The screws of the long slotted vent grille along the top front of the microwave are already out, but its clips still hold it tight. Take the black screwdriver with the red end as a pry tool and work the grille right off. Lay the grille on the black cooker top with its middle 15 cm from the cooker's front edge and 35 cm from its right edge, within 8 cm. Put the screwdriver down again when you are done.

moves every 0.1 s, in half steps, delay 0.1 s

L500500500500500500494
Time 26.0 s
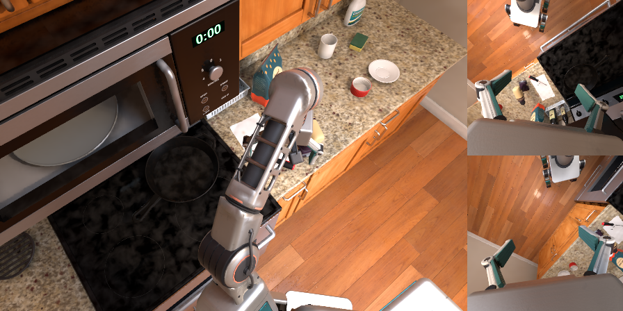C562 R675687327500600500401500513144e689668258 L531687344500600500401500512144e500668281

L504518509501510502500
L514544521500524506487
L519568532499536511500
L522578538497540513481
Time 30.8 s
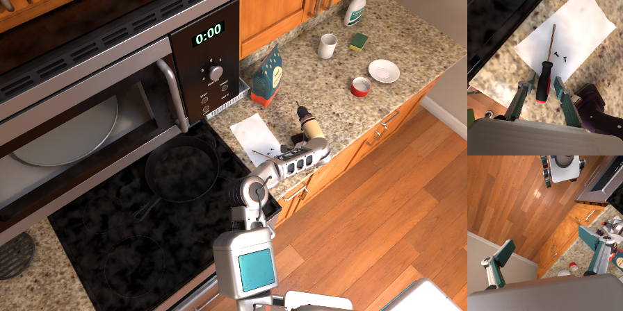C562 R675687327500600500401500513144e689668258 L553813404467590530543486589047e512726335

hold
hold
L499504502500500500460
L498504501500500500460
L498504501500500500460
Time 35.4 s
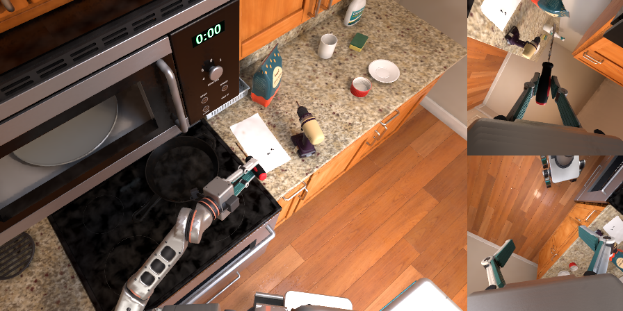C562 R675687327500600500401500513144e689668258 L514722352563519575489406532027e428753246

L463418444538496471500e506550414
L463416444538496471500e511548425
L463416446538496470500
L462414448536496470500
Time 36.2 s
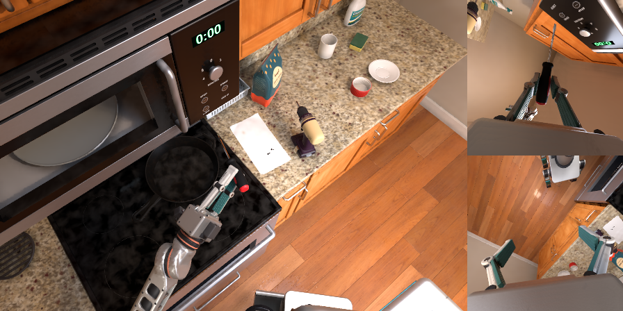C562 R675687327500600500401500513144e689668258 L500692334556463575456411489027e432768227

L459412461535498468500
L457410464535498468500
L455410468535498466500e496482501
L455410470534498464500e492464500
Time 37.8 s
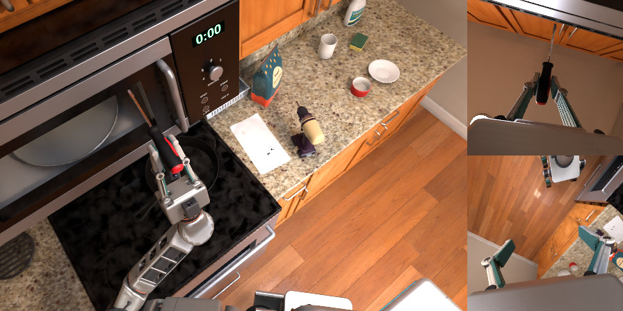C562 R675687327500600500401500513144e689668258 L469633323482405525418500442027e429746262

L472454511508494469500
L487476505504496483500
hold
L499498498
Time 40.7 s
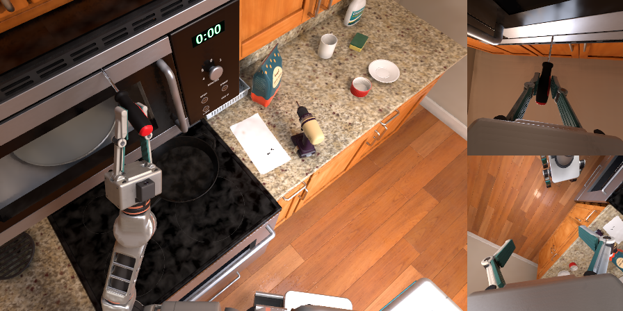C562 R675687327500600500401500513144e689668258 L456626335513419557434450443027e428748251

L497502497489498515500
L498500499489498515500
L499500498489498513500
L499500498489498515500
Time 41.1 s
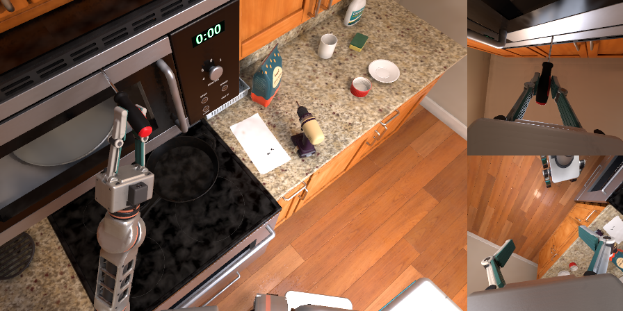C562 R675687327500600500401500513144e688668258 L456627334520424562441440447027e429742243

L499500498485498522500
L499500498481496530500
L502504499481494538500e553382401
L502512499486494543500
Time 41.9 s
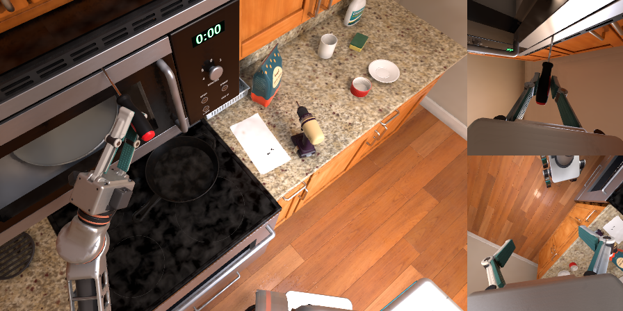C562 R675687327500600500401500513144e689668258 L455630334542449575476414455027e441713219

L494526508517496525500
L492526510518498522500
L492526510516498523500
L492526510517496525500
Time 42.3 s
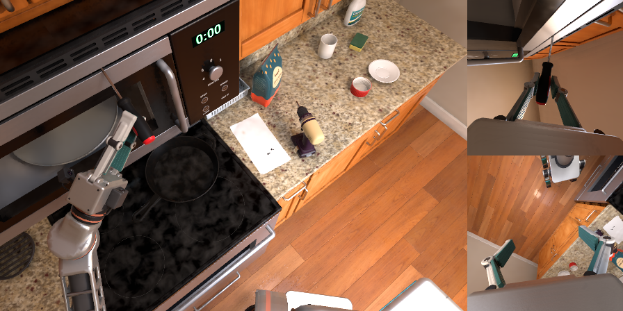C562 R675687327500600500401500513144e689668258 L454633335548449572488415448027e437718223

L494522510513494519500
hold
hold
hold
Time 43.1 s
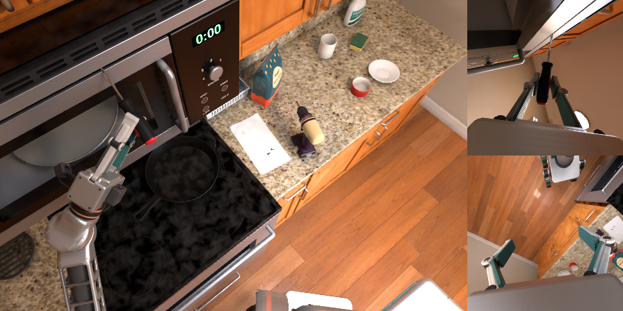C562 R675688327500600500401500513144e689668258 L454635336552448568495419442028e435722228

L498490494485500481500
L500484494482500478500
L502480493481502476500
L502476493482502472500
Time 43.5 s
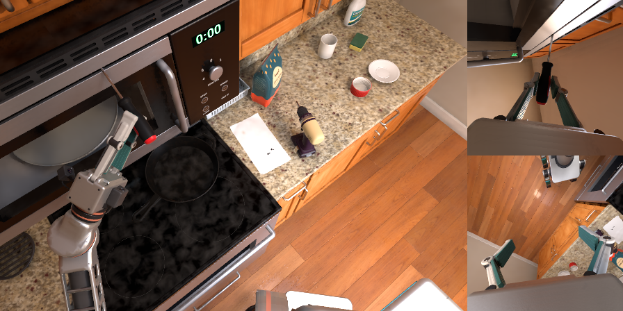C562 R675687327500600500401500513144e689668258 L455632335548449572485415449028e438717222

L503480495491504465500
L501484498500506461500
L501486498509508456500
L500486500511508454500
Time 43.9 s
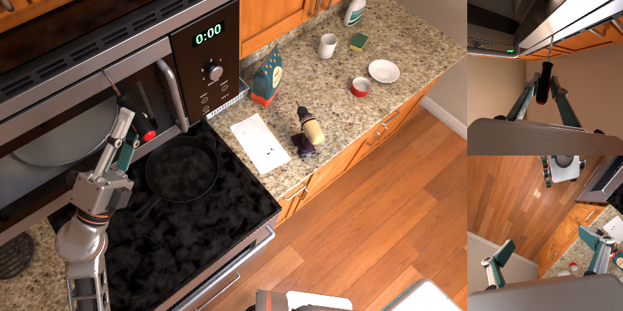C562 R675687327500600500401500513144e689668258 L456629334540445573470417453027e438717221

L502486501511506454500
L504488501511506456500
L504494501511504464500
L502498501510504475500
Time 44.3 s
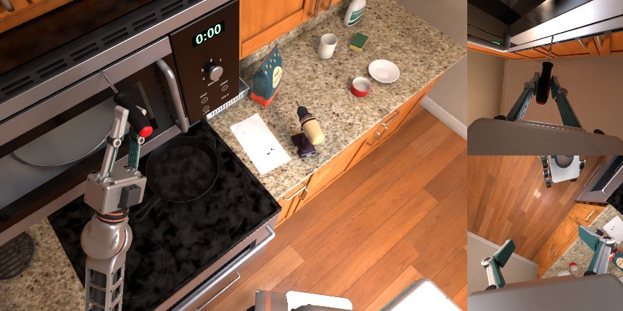C562 R675687327500600500401500513144e689667258 L456626334523429566445435449027e430737237

L503500503510502481500
L502500501508502483500
L505500503510502483500
L505502503511502480500
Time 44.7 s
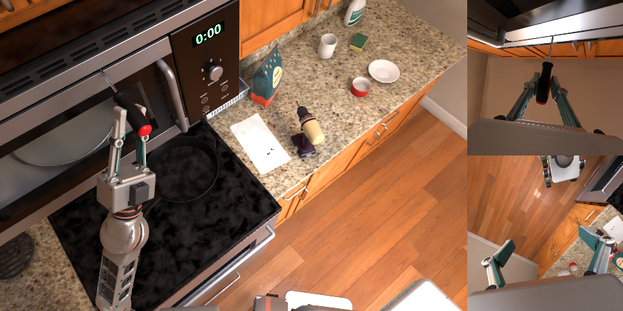C562 R675687327500600500401500513144e689667258 L456626334516423561438444446028e428745247

L505500503515502478500
L504500501516502475500
L504500501521502470500
L504500499524504467500
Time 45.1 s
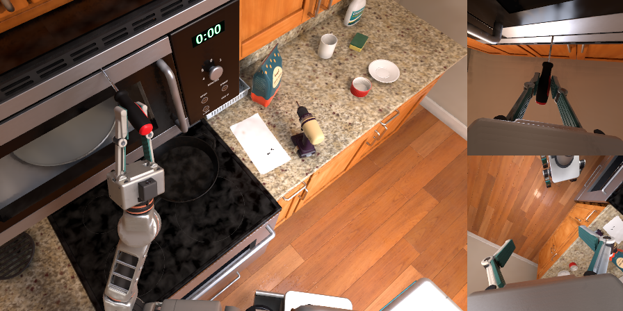C562 R675687327500600500401500513144e689667258 L457626335505415553430459441027e429748256

L506500498528504464500
L504498499527504462500
L506498500529504461500
L506500500527502462500
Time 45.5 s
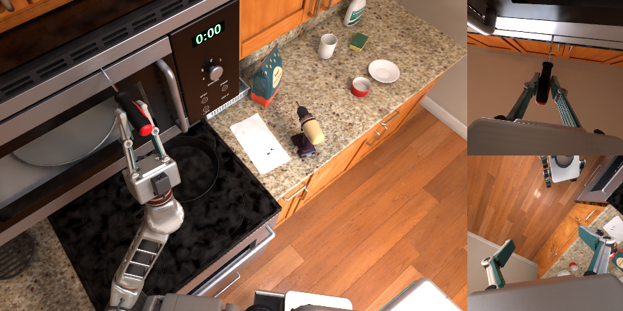C562 R675687327500600500401500513144e689667258 L457626335489409541423481438027e429746261

L514502490524502467500
L521502478521502470500
L527500468518502473500
L528498466517500477500
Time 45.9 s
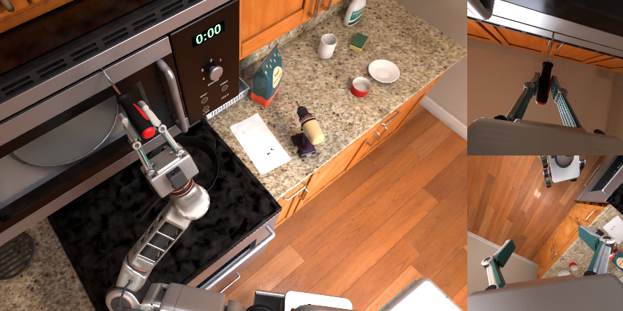C562 R675687327500600500401500513144e689667258 L459626333471408526421507439027e432740270

L517482471512500482500
L504462474506500490500
L493444475
L492440475498500499500
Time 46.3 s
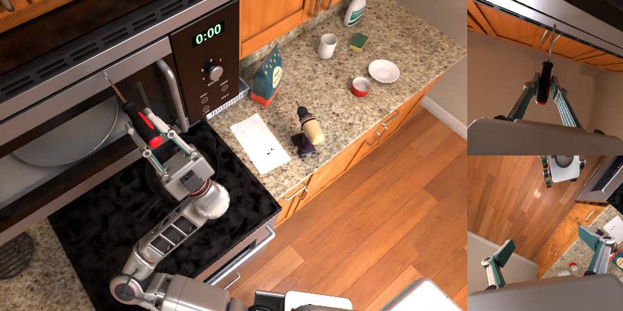C562 R675687327500600500401500513144e689668258 L463622327461410519423521440027e435734278

L494458483
L498478492
hold
hold
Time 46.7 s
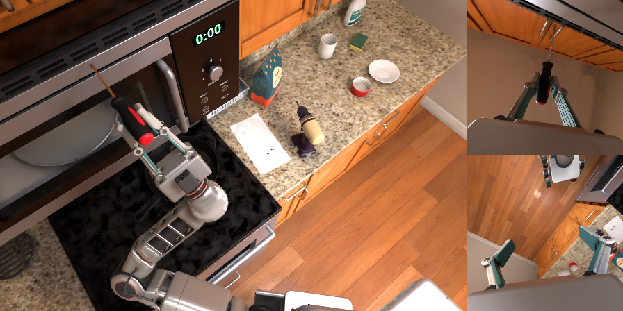C562 R675687327500600500401500513144e689668258 L462616324460411520423521440027e436732279

hold
L493498512498500499500
L485496522498502499500
L480496528498502499500
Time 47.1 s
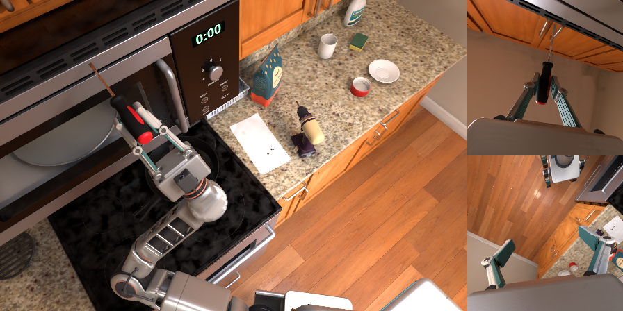C562 R675687327500600500401500513144e689667258 L461615326460411521423521440027e436732279

L480498526
L483498523
L485498521
L489500515
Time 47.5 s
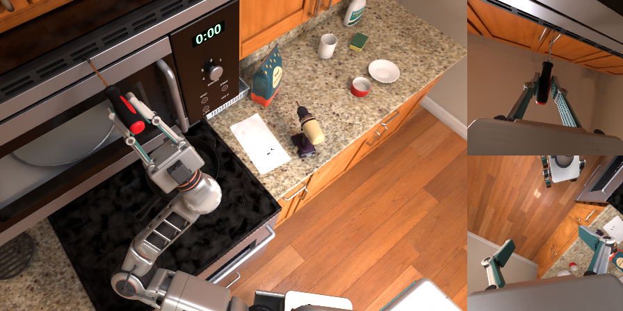C562 R675687327500600500401500513144e689668258 L457615330460411522422521440027e436732280

hold
L499500502
hold
hold
L497500503494500508500
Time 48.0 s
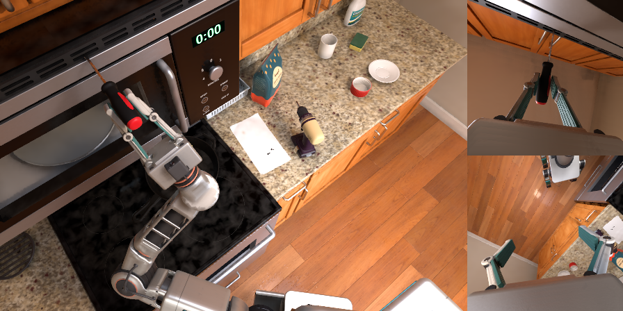C562 R675687327500600500401500513144e689668258 L457615331460411522422521440027e436733280

L491500506486498516500
L487500507481498523500
L486500510480500526500
L483500515480498526500
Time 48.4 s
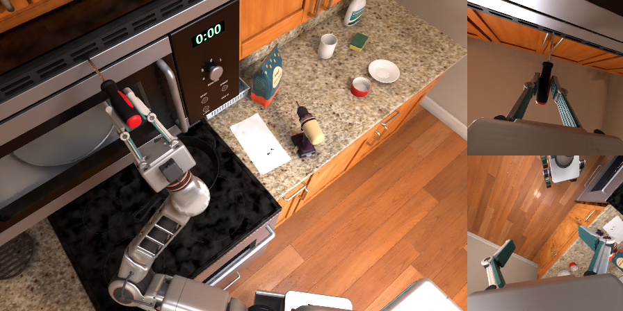C562 R675687327500600500401500513144e689667258 L456615332470409530421506439027e433736274

L484500517478498526500
L490500509477498529500
L496500499475500529500
L495500497473500532500
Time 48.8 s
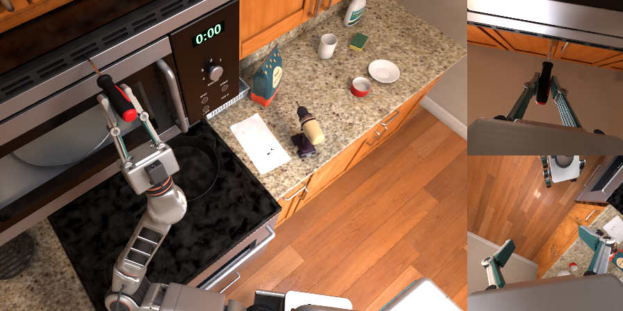C562 R675687327500600500401500513144e689668258 L454615334485410542423484439027e431740267

L495500497473498532500
L497500497477498531500
L497500497478498528500
L499500496481500523500
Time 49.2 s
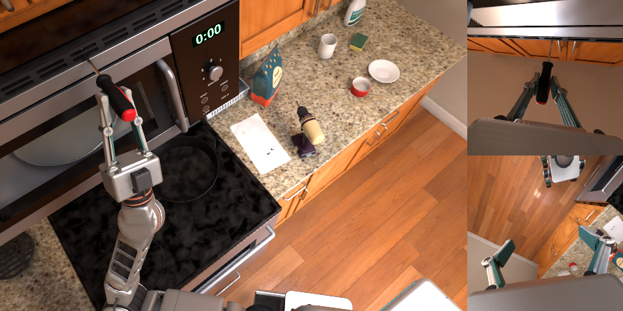C562 R675687327500600500401500513144e689668258 L453614334501416555428461442027e430742263

L497500497483500523500
L497500497483498523500
L498498499481498523500
L499498498480498526500
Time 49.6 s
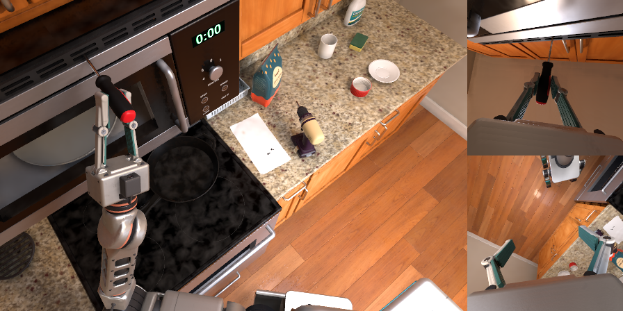C562 R675687327500600500401500513144e689668258 L452614333511423563435446447028e430742262

L501498498478500528500
L501498498478500533500
L501498498476500533500
L501496498476500533500
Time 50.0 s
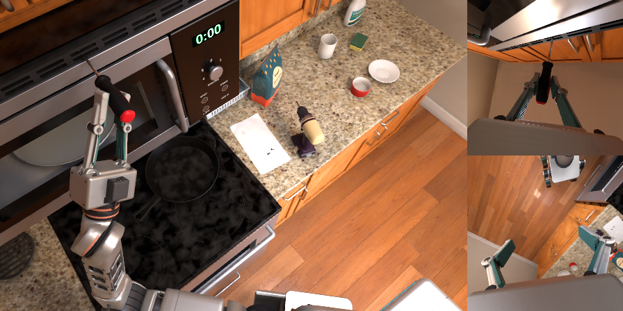C562 R675687327500600500401500513144e689668258 L452614333524436574447428455027e431737264

L501496498476500533500
L502496499476498533500e519436518
L501496498478498533500
L508498490483498523500
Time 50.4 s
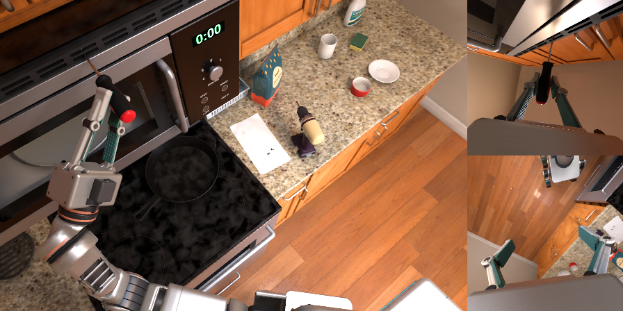C562 R675687327500600500401500513144e688668258 L452613333535454582463413467027e434727268

L513498480e509476510
L518500475
L519500477
L522496472
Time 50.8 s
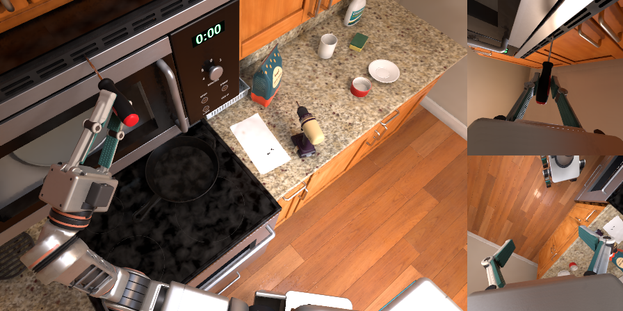C562 R675687328500600500401500513144e689667258 L453614331535459584468410470028e435724269

L524492467
L526488464
L522488465
hold
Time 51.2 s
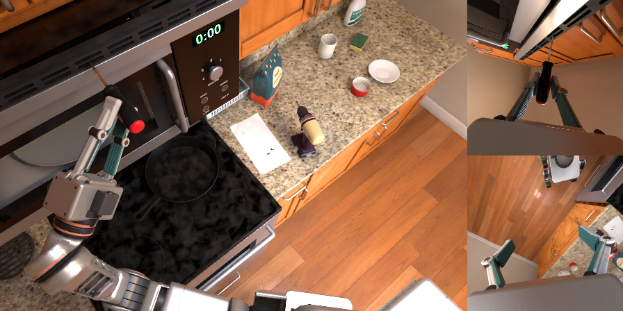C562 R675687327500600500401500513144e689667258 L457613325536460584467410472027e435723269

hold
L501498504
hold
L505494497505500503500
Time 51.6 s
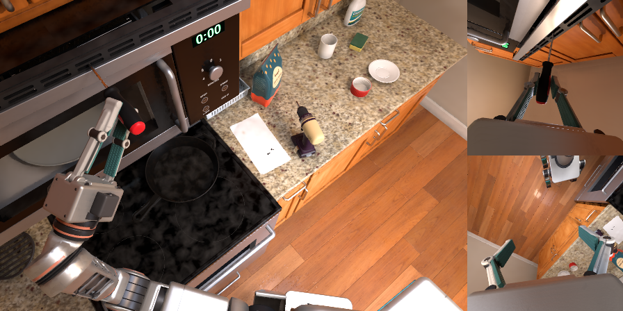C562 R675687327500600500401500513144e689667258 L457613326536460584467410471027e435723269

hold
hold
hold
hold
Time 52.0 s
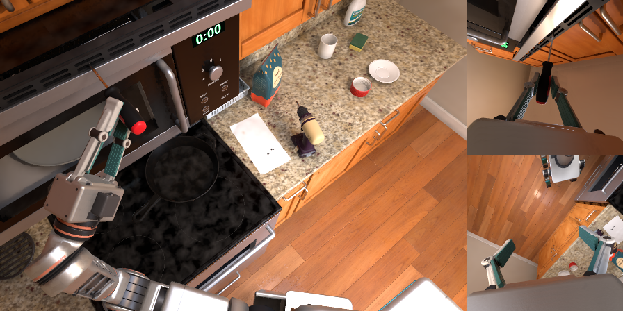C562 R675687327500600500401500513144e689667258 L457613326536459584467410471027e435723269

hold
L501498498
L501498498
hold
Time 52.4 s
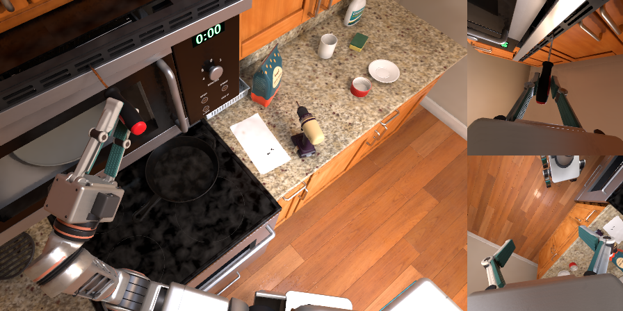C562 R675687327500600500401500513144e689667258 L457613326536459584467410471027e435723269

hold
hold
hold
L501500502512500491500
L501502502520502480500
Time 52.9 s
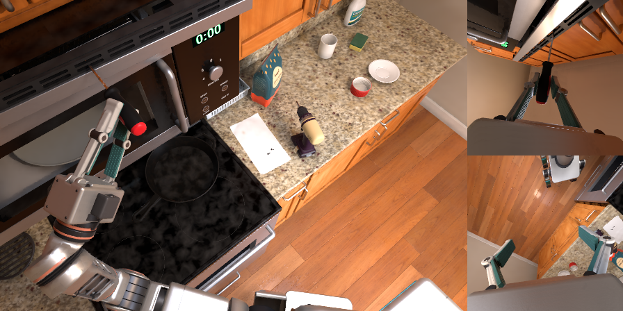C562 R675687327500600500401500513144e689667258 L457613326536459584467410471027e435723269

L501506504526502473500
L499506504525502471500
L501506504525502471500
L501504502525502471500
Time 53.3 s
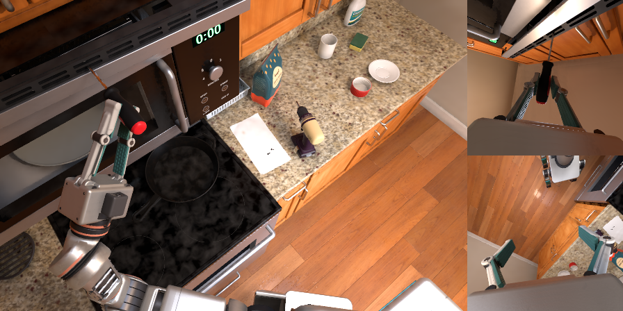C562 R675687327500600500401500513144e689667258 L457613327528442577453422458027e431736265

L501506502525504469500
L501506502525504469500
L503506503523504471500
L503506505522502474500
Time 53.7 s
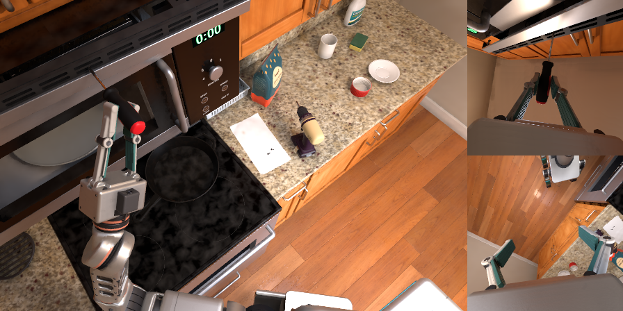C562 R675687327500600500401500513144e689667258 L457614327517427566439440448027e429742261

L503506505521502476500
L501506504519502477500
L501506504518502475500
L501504502522502472500
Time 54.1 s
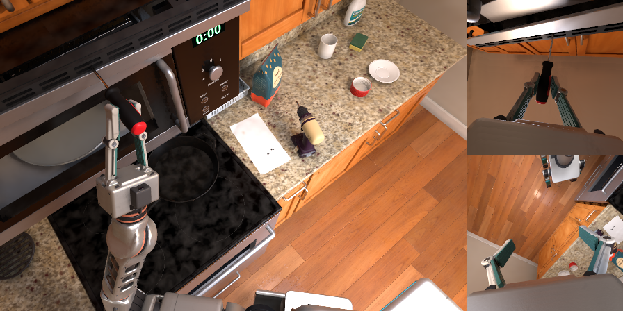C562 R675687327500600500401500513144e689667258 L457615328507417556431456442027e429744260

L502502501523504469500
L502500501524504467500
L504498499524504467500
L504500499524504467500
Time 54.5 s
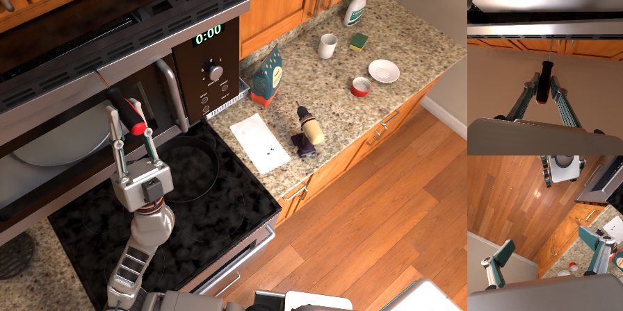C562 R675687327500600500401500513144e689667258 L457616329492410544424477439027e430742264

L504500499524502467500
L502500501524502467500
L505498503524502467500
L503498503524502467500e524458554
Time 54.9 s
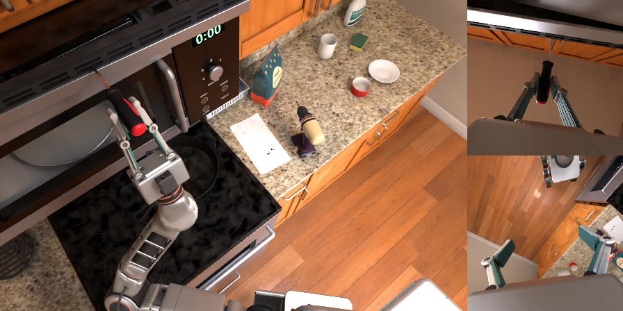C562 R675687327500600500401500513144e689667258 L458616328477408532421499438027e432739269

L504498499523502469500
L511500487517502479500
L520502474
L526502464
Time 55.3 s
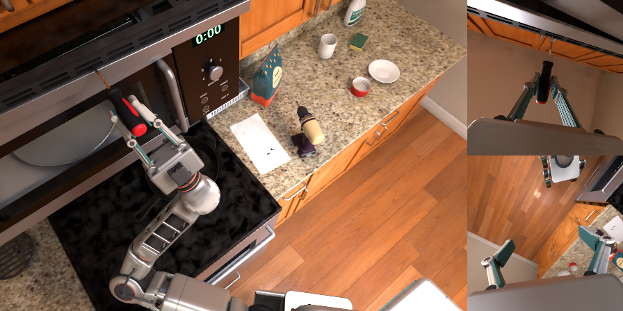C562 R675687327500600500401500513144e688668258 L459616328461410519422521441027e435732278

L531504459498500501500
L536508457494498508500
L542512456489498513500
L531510467491498513500
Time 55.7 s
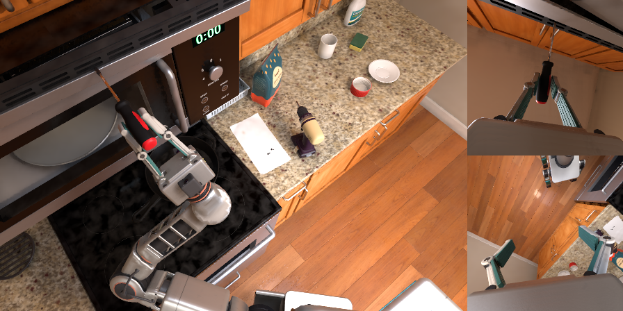C562 R675687327500600500401500513144e688668258 L465617321462410520422520440027e435733276

L516504481
hold
hold
hold
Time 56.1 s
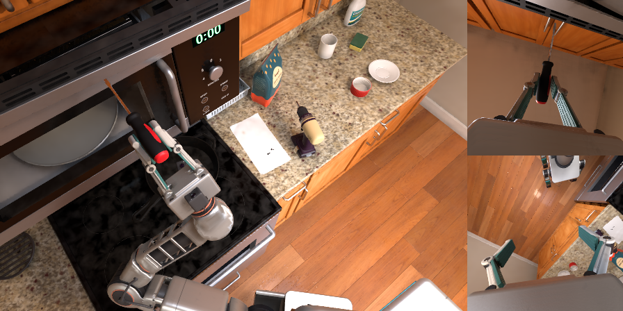C562 R675687327500600500401500513144e688668258 L468618318465409523422514439027e434734275

L500498500498500501500
hold
L523500510490502503500
L564500531477504508500
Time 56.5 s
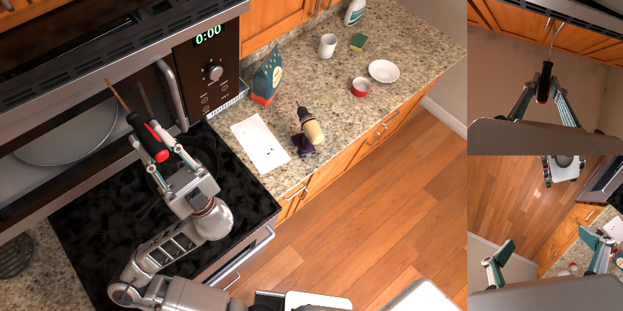C562 R675687327500600500401500513144e688668258 L468618318466409524422514439027e434734275

L597504547466504513500
L612508556461502518500
L608516559460500521500e524456529
L602522558459498523500e523456523
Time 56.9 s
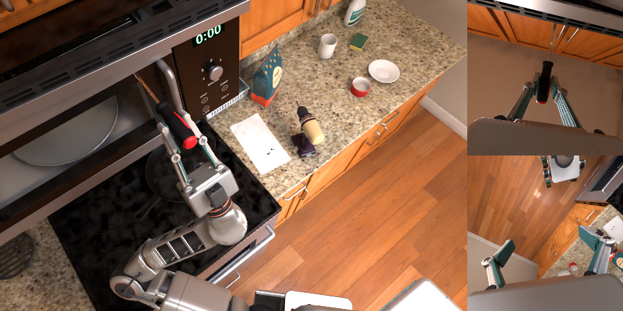C562 R675687327500600500401500513144e689668258 L484619326473413542420496440027e438727281

L596528558459496525500e522460519
L593534556461496527500e522464519
L587540558462496529500
L581544555464496528500
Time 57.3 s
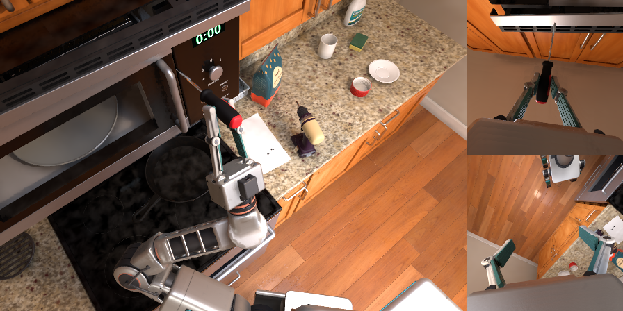C562 R675687327500600500401500513144e689668258 L499623335483422560424473442027e441721284

L576548555464496530500
L574554553464496530500
L570560554464496530500
L567564551465496532500e517476508
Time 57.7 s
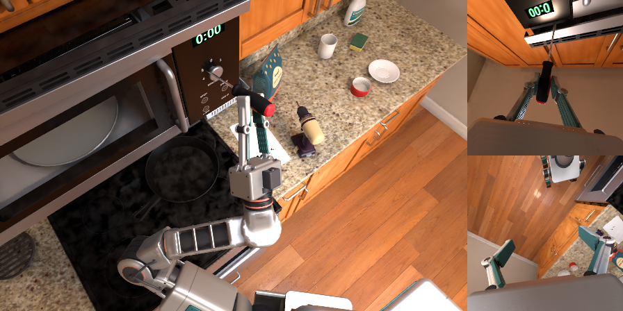C562 R675687327500600500401500513144e689667258 L514633347494436577433445450027e445716288

L563566550467496531500e516476506
L560570548467496533500
L556576547467496533500
L553580546467498533500
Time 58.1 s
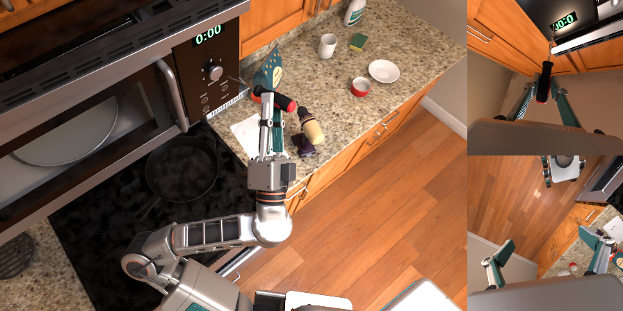C562 R675687327500600500401500513144e689668258 L524644355502451587445427460027e448713289

L549584545467498533500
L547586544467498531500
L544588540467498533500e517482510
L542592541467498533500
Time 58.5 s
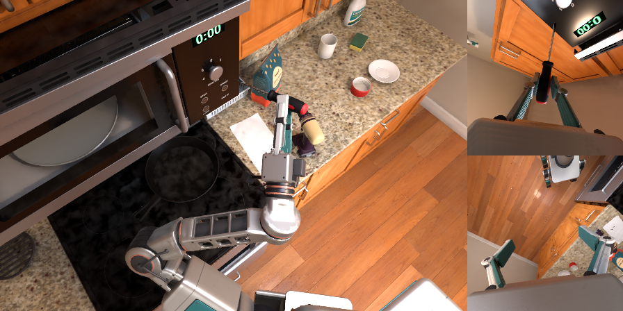C562 R675687327500600500401500513144e689668258 L534660364509473596464409478027e451710292

L537594538467500533500
L534596537465500534500
L532598535465500534500
L529600534467500533500
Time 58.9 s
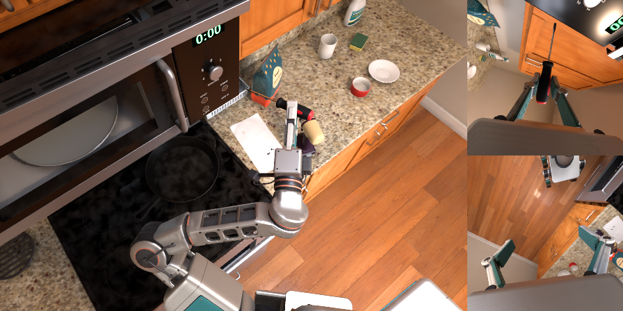C562 R675687327500600500401500513144e689667258 L540677371511495599484401497027e454707295

L527602532467500531500e523488517
L525604531467502531500e523488517
L522604529465502532500
L520606528465502532500
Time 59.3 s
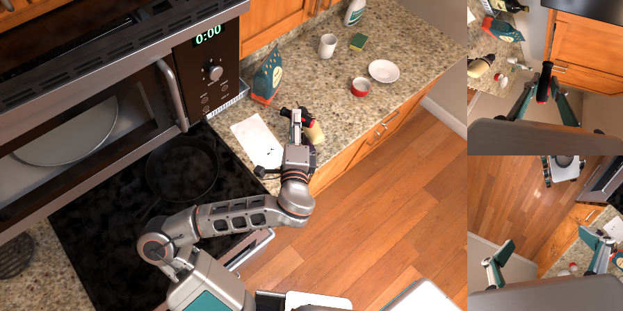C562 R675687327500600500401500513144e689668258 L545695377511518598503402517027e459706298

L519608526465502532500
L517610527464502530500
L515610525464502530500
L512610524464502530500
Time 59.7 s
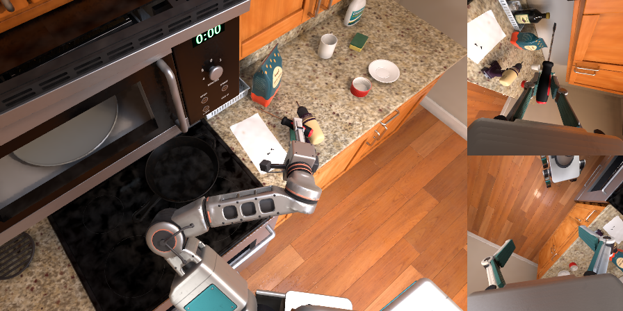C562 R675687327500600500401500513144e689668258 L548712381507537592520409536027e463705302

L512612522464500530500
L512612522464500528500
L510614524464500528500
L508616525463500526500
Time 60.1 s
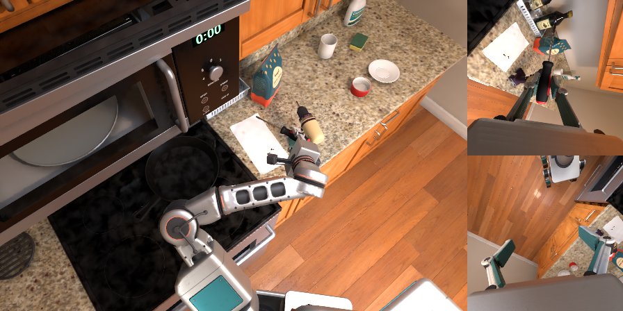C562 R675687327500600500401500513144e689668258 L550734386498560580536426556027e472705311

L508620523463498526500
L508622523463498526500
L510624524463496524500
L511626526460496523500
